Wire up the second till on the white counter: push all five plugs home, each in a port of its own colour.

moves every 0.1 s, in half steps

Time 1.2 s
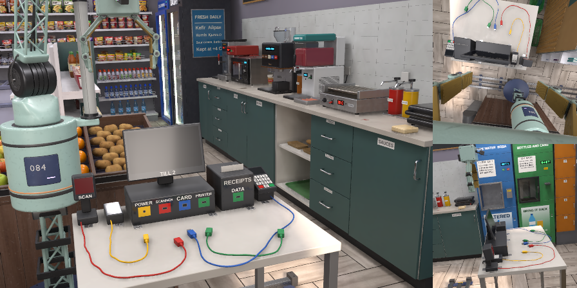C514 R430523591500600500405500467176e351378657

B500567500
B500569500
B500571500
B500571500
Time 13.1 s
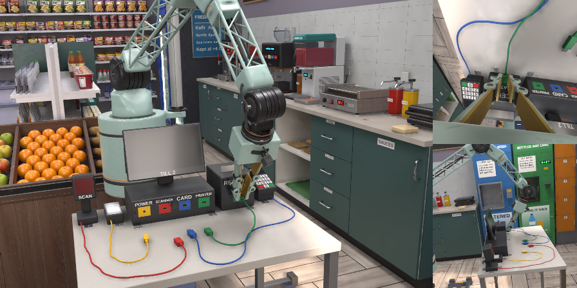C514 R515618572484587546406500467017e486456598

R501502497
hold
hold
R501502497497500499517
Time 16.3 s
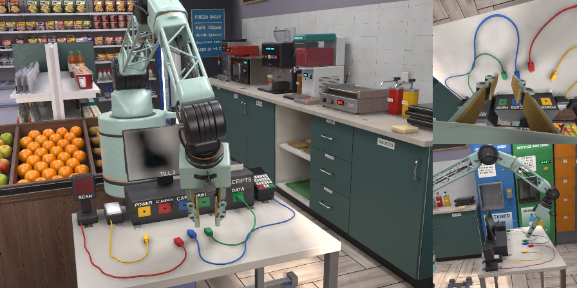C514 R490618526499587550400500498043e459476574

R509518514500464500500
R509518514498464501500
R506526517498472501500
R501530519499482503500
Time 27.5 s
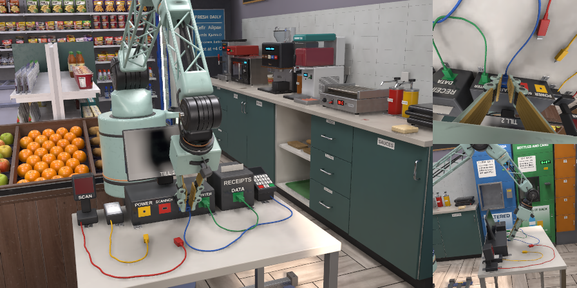C514 R474619556484587546406500467017e460454586

R496502512
R495502515
R494502517
R494502519
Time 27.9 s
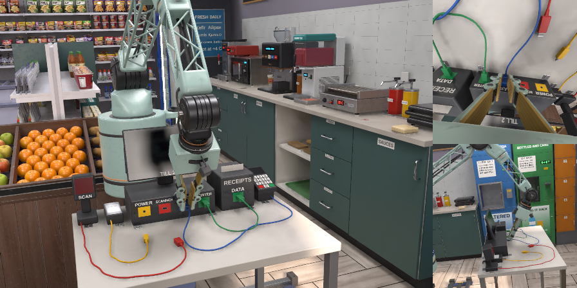C514 R474619558484588546406500467017e460452587

R494502517
R494502519
hold
hold
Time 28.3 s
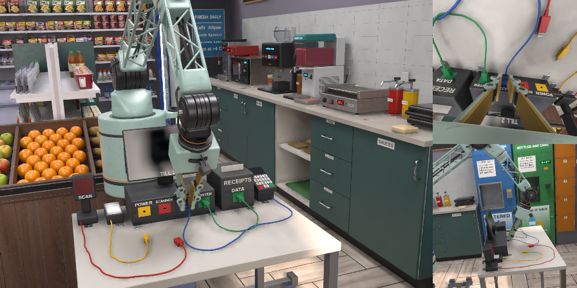C514 R474619558484588545406500467017e460451587

R496502508
R501502497
hold
hold
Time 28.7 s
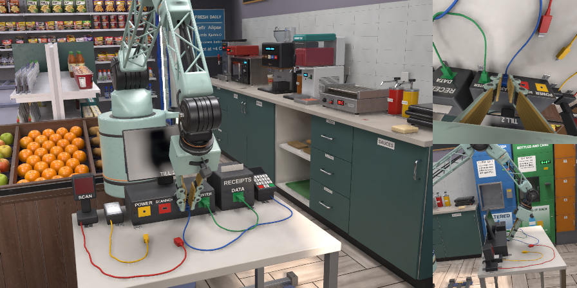C514 R474619557483586548406500467017e460454586

R501500497
hold
R501500497498500501517
hold
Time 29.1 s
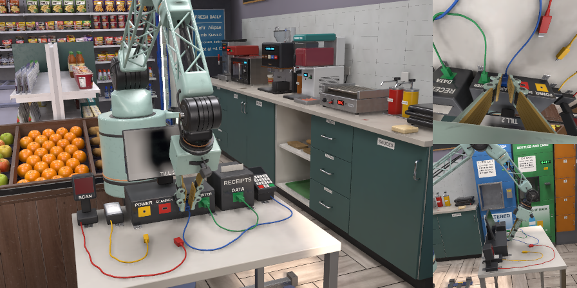C514 R474619557483587547406500467023e460454586

hold
hold
R501496497
R503480486
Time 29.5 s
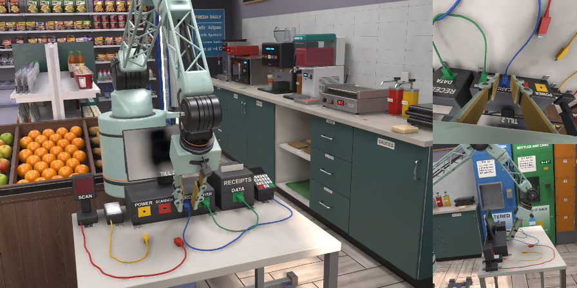C514 R474618557483587547406500467034e460453586

R506462466500500500504
R507460433500496500500
R505472406502490499506
R501490389502488499500
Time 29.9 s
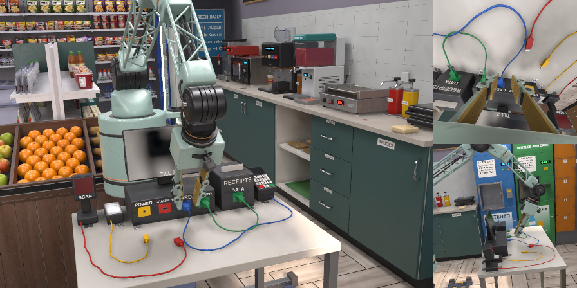C514 R476611542482587546407500463040e460456585

R497502384500488500500
R495508384498488501500
R496510388498488501504
R496514405498488501500
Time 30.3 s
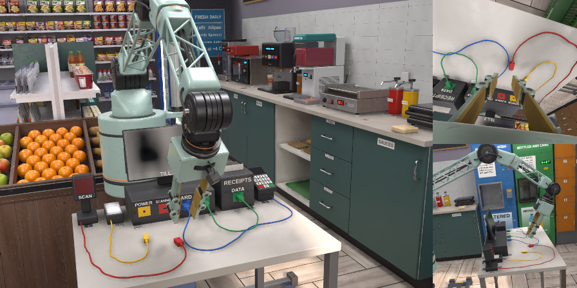C514 R475611518478586545410501456044e459473575

R495520429498490501500
R493528464
R492528490
R494518502
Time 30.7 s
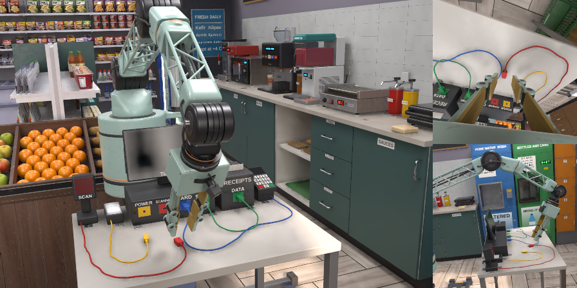C514 R474616512477586545412501453044e459485571

hold
hold
hold
R486508526500498500494
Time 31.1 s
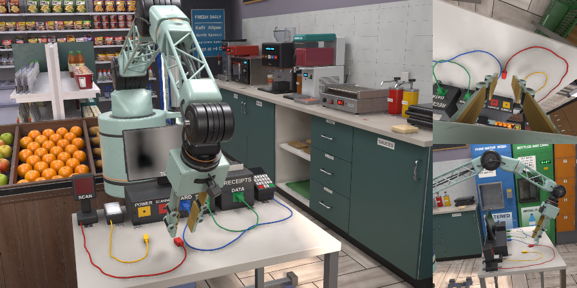C514 R474617512476587544412500452044e459484571

R470516552500498500488
R463524567
R466530562
R475540546500498500500
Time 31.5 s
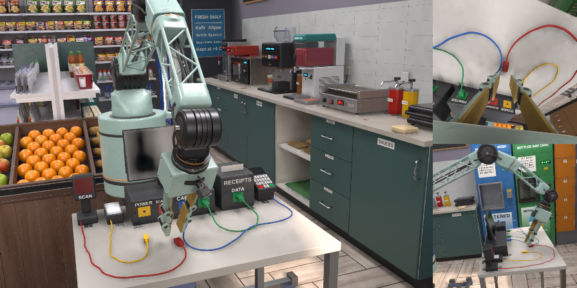C514 R467622524476587543412500452032e457474574

R486540525
R505528496
R518512474
R526500462
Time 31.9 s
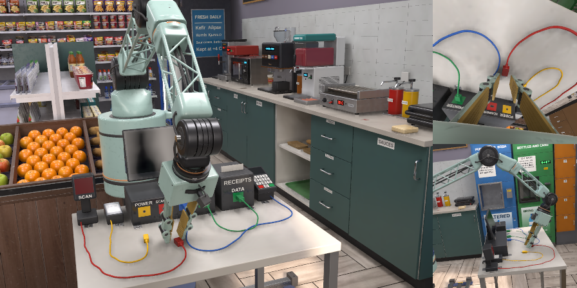C514 R467627524476587543413500451032e458478573

R525502463
R524502467
R520502473
R508502488
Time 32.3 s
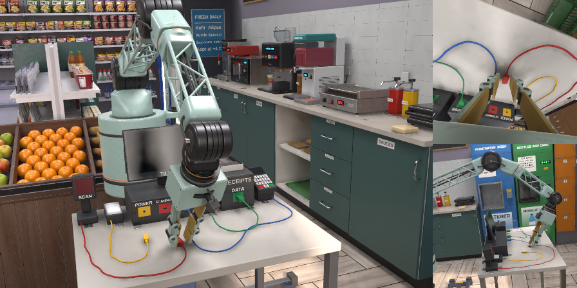C514 R473627517475587544413500451032e460485571

R496502501
hold
hold
hold
R500500500500500500468
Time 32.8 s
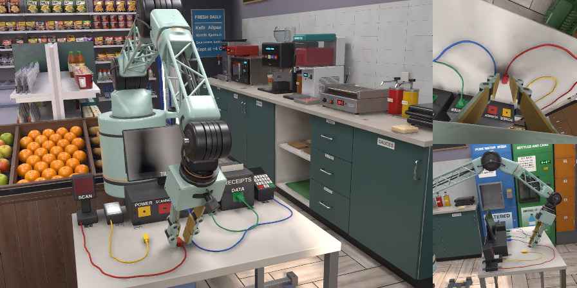C514 R472627518476587543413500451032e460485571

hold
hold
hold
hold
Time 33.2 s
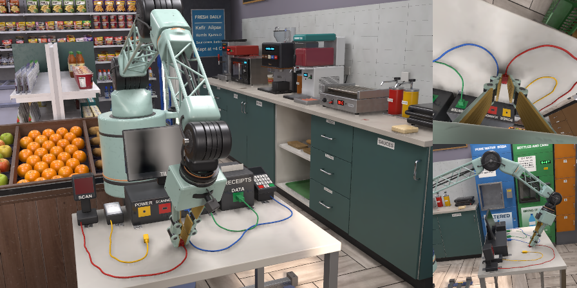C514 R472627517476587543413500451017e460485571

hold
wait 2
R496480508500504500500
R493462520500508500500
R485454544500512500500
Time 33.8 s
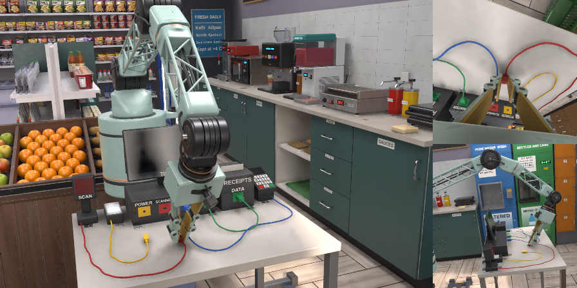C514 R471624519477587544412500453017e459481572

R478462566500516500500
R471478581502516499500
R470488586502516499500
R473498581504512500500
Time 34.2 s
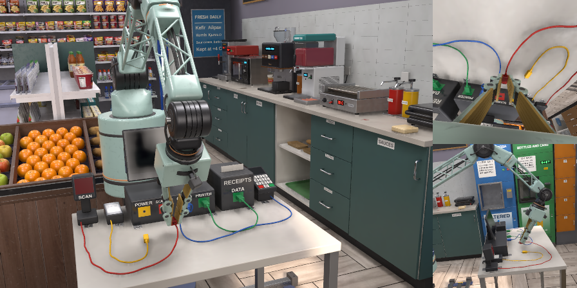C514 R465619534482588544407499463017e454463578

R476498573504508500500
R482500554
R487500539503502501500
R492500524
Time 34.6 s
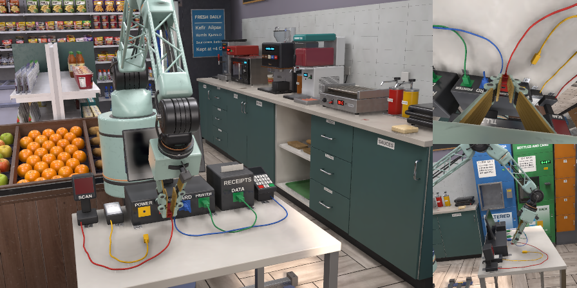C514 R461619547484587546406500467017e451456582

R494500517
hold
hold
hold
